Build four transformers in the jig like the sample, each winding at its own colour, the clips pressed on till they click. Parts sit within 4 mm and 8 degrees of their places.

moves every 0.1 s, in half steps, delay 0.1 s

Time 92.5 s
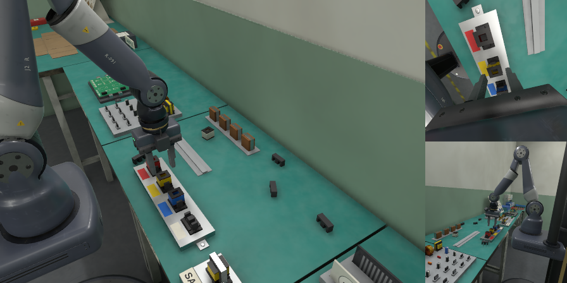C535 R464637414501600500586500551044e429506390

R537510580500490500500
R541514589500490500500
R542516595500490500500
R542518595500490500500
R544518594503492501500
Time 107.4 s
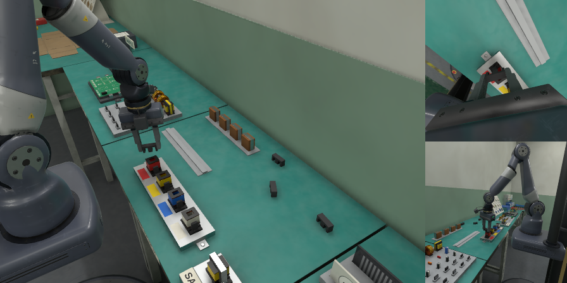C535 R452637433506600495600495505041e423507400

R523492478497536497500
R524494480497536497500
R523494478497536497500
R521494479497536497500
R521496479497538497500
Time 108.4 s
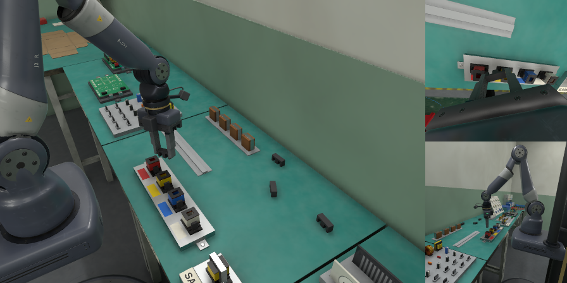C535 R465635422501599484579489440041e429508398

R521502479497536499500
R521502479496536500500
R520504482496534500500
R517508483496530500500
R513510485498522501500
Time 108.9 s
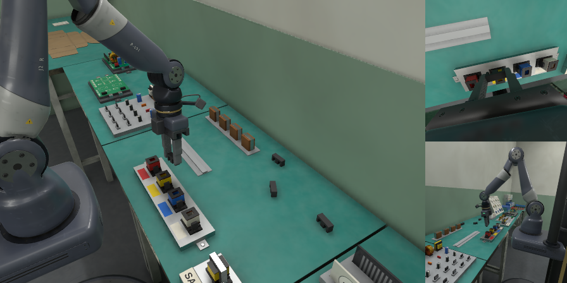C535 R470637417496598481555486418041e435510398

R509508491500514500500
R503504497
R499502498500502500500
hold
hold
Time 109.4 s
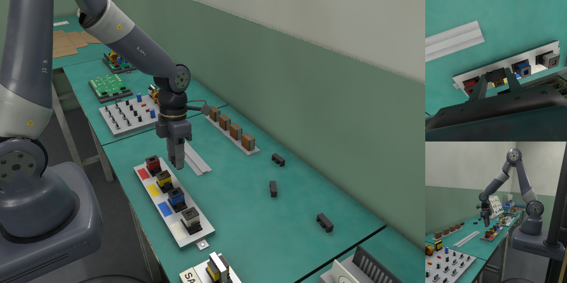C535 R471638416494598481550486414041e436511398

R499496498
R499492498
R497494497
R490498498500502500500
R478500490
R467502482
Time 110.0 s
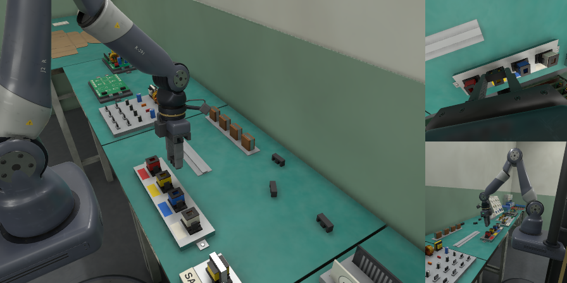C535 R470637416494598481549486414041e435510398

R464504479
R467504480
R477506489
R489506494
R497508497
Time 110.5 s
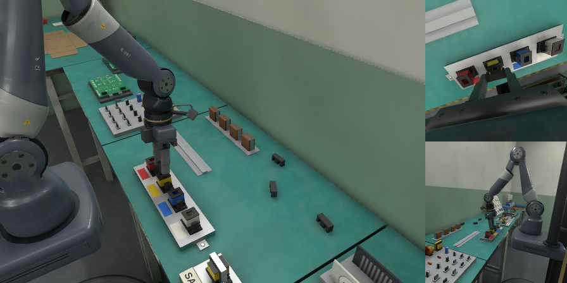C535 R462639411494598481549486414041e432508396

R499506498
R500504496
R502502495
R504502498
R505502502
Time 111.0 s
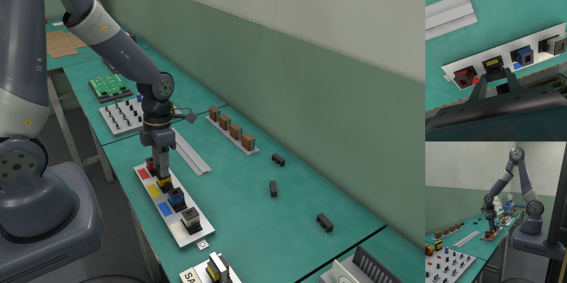C535 R462640411494598481549486414041e433509397

R502502499510500498500
R498502496520500495500
R497504495525500493500
R498508496523500494500
R499512498515500495500
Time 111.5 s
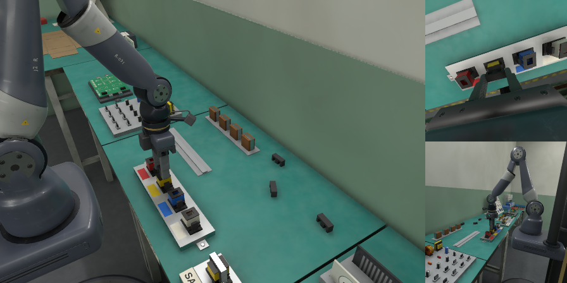C535 R462641411498600495549497413041e432507392

R501516497
hold
hold
hold
R500500500500500500510
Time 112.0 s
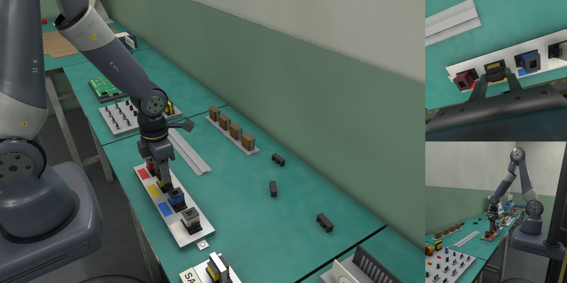C535 R462644410500600500549500413041e434508392

hold
hold
hold
R499492498
R499482498
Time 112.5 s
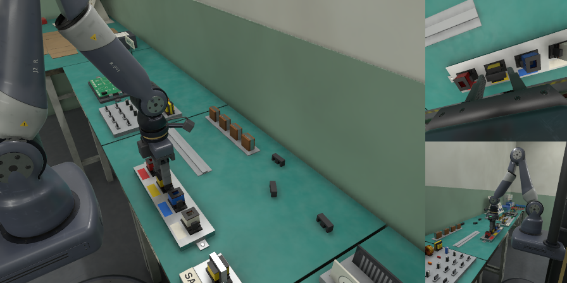C535 R462644411500600500549500413051e433507392

R499468498
R499454498
R514460498500504500500
R540482497500512500500
R566504496500518500505
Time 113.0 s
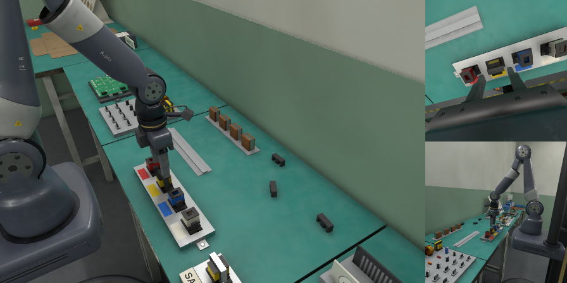C535 R465635410500600500546500411051e428505387

R585516494500524500500
R596520493500526500500
R598522492500526500500
R598522492500524500500
R598522492499524498500
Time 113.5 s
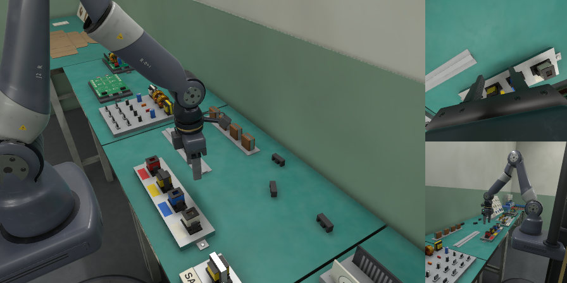C535 R489640409499600500525500403056e447513390

R596522493499524498500
R599522494500522500500
R599520494502520499500
R598518492501520497500
R593514492499518498500
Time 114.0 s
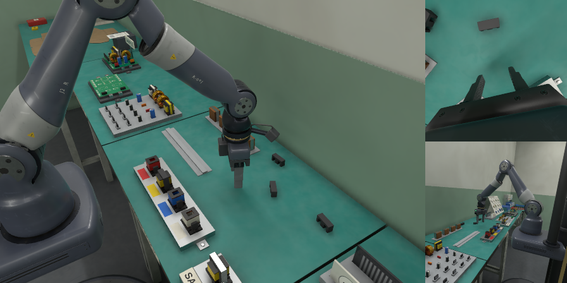C535 R517646407499600500504500400056e464527390

R588512495499514498500
R570508494499508498500
R547504496
R523500498502502499500
hold
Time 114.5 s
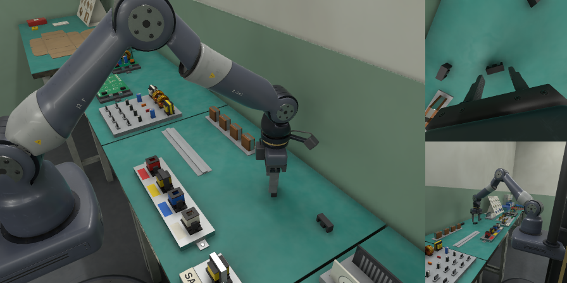C535 R536649406499600500495500400056e473537390

hold
hold
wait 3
R496498500
hold
hold
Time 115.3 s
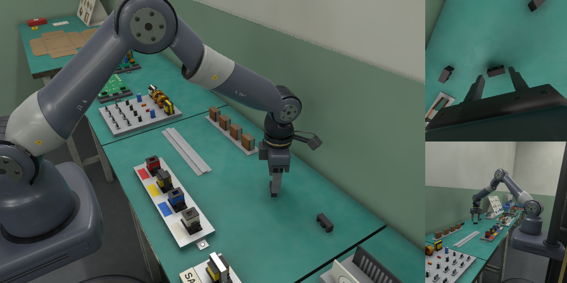C535 R536649406499600500494500400056e473536390

hold
R497514499
R497530499
R497530499
R500518500
R499510498
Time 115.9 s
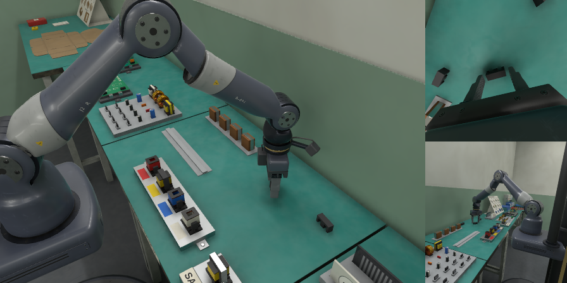C535 R536654406499600500494500400056e475540390

R497502499
hold
R497496499500498500460
R499498498500498500460
R499498498500500500460
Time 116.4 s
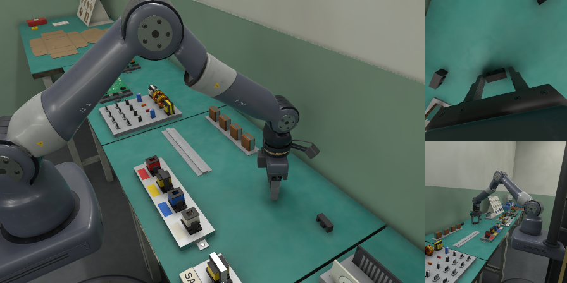C535 R535655406499600500495500400048e475540390

R499498498500500500460
R498498501500500500490
R498498501500500500490
R497496499500500500490
R496488495
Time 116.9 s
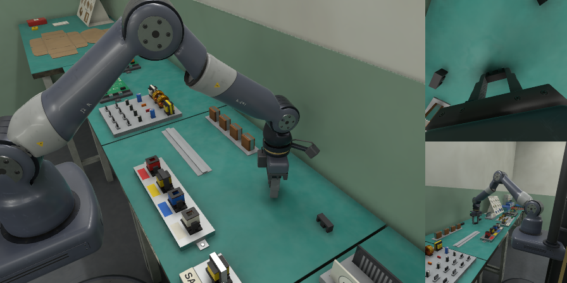C535 R536655406499600500495500400041e475540390

R490476493498496501500
R470466483496486502500
R448462473494476505500
R432464463493472508500
R426470459491470509500
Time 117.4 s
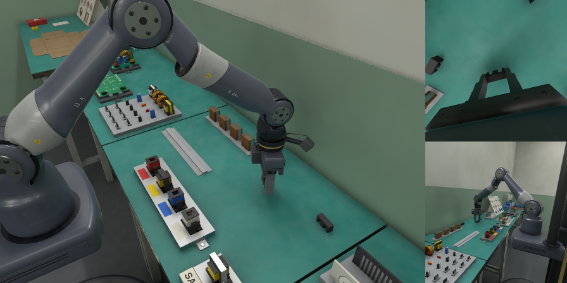C535 R527648402497600497508497400041e468530388

R423474457490468507500
R421476457490468507500
R415476454489466505500
R416478451491468504500
R419482454491474504500
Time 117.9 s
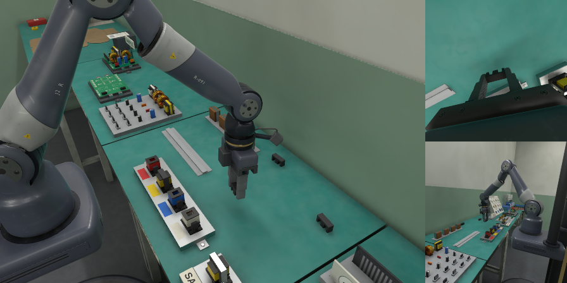C535 R506641390494599486538489408041e454517384

R427484461493482503500
R447488472496490502500
R467492482498496501500
R485496492498498501500
hold
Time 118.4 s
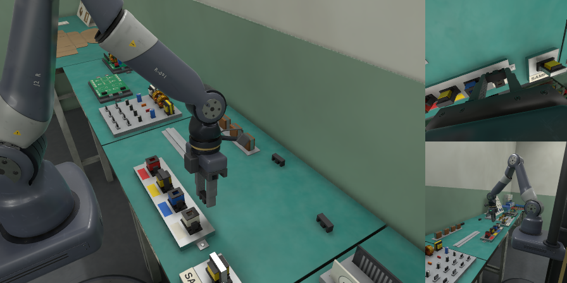C535 R491638382494598481549486414041e446511382

hold
hold
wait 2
R502500499
hold
hold
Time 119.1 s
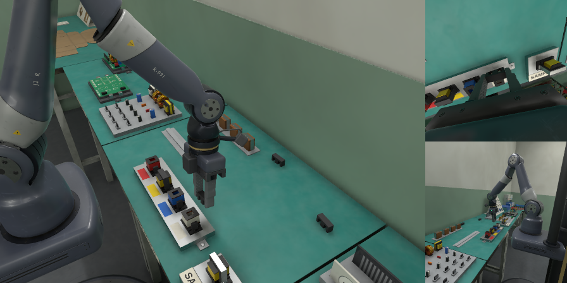C535 R491638382494598481550486414041e446512382

hold
R482500491
R466502483
R460502481
R466504483
R476506487
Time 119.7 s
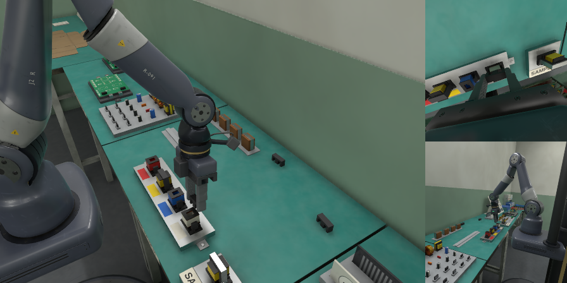C535 R484639378494598481550486414041e443510380

R490506492
R497506497
R499508498
hold
R501502497
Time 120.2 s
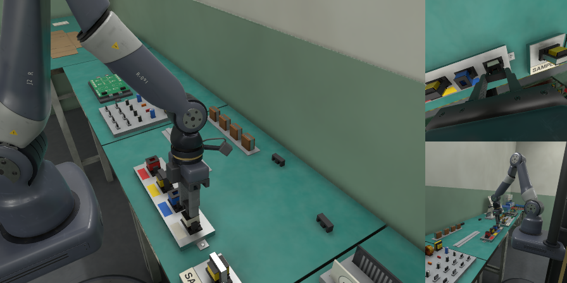C535 R482641377494598481550486414041e444510380

R504500498
R504502500502498499500
R502502499512498497500
R499504498522500494500
R497504497525502493500
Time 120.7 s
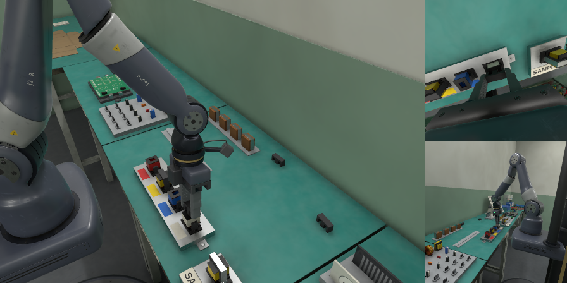C535 R483641377496599487550490414041e443510377

R497506497523500494500
R497512497514500496500
R497516499
R500510500
hold
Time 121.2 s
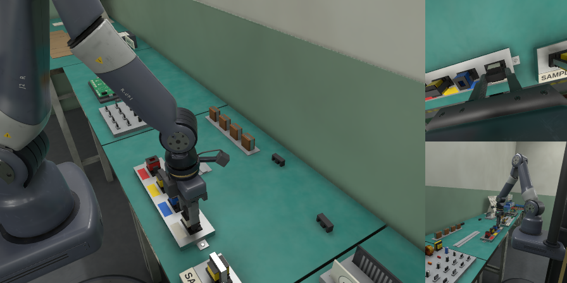C535 R482644376500600500549500413041e445510374

R499500498
hold
R497500499500500500510
hold
R500500500
hold
